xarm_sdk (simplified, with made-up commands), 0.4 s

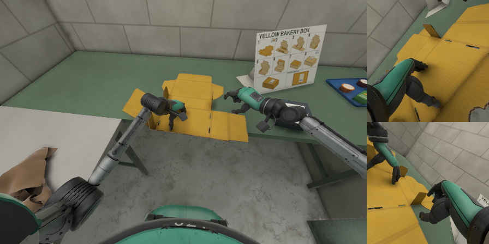R 546 -163 102, 44 36 -83, 62 55 56, 34, tips 15 13 124, 15 80 125, 6 44 75, -10 40 66, -22 39 60. L 521 62 14, 4 -2 -100, -89 45 -5, 96, tips 15 13 121, 21 -104 125, 4 -105 125, -13 -107 121, -28 -104 102. Base. Head 4 46. Camera 123 5 505, 61 5 -79, 7 -100 -1
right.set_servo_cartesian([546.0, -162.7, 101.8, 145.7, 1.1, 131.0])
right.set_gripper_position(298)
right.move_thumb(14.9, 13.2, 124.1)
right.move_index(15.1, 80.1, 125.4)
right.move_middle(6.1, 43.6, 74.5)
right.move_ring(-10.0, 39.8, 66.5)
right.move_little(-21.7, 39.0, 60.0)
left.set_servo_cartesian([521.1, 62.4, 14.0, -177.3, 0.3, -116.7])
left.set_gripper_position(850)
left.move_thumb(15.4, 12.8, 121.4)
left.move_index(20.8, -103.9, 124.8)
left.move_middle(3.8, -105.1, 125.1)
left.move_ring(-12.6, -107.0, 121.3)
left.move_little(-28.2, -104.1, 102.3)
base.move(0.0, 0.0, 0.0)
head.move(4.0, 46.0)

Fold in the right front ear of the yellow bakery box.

right.set_servo_cartesian([450.1, -168.2, 79.2, 143.0, -0.1, 127.8])
right.set_gripper_position(300)
right.move_thumb(14.9, 12.9, 124.1)
right.move_index(15.1, 79.8, 125.5)
right.move_middle(6.9, 43.6, 74.2)
right.move_ring(-10.0, 39.9, 66.6)
right.move_little(-21.5, 39.0, 60.1)
left.set_servo_cartesian([518.2, 64.6, -4.4, -179.0, -0.1, -116.7])
left.set_gripper_position(775)
left.move_thumb(18.7, 8.8, 122.5)
left.move_index(20.9, -105.8, 124.8)
left.move_middle(3.9, -101.5, 127.0)
left.move_ring(-12.5, -107.1, 121.2)
left.move_little(-28.4, -103.7, 102.2)
head.move(3.9, 45.9)
